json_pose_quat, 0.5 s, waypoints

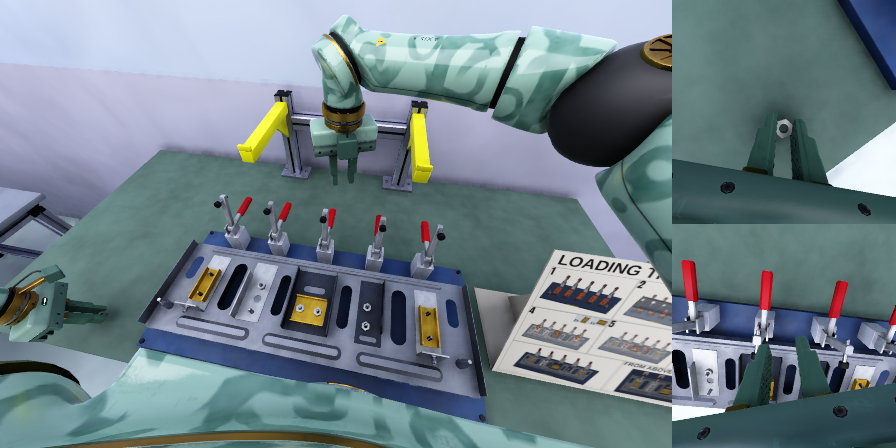R 499 64 276, 1 -1 -100, 34 -94 2, 24. L 191 603 32, 22 -26 -94, -75 -66 1, 15. Base. Head 10 52. Camera 133 14 588, 61 11 -79, 17 -98 0
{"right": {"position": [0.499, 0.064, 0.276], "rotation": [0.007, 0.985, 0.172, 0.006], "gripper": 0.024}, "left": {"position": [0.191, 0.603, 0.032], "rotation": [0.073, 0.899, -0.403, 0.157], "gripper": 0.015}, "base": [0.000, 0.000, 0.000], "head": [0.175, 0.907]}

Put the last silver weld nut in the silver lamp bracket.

{"left": {"position": [0.200, 0.523, 0.124], "rotation": [0.114, 0.758, -0.629, 0.133], "gripper": 0.000}}
